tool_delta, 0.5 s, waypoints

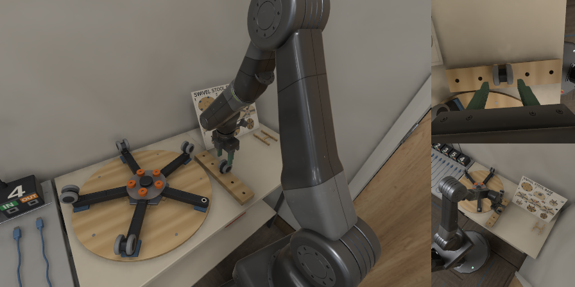R 85 542 614, 9 99 7, 62 0 -78, 55. Base. Camera 641, 5 61 79, 100 -9 0

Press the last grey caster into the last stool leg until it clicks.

R498500521501501499500 B500500500
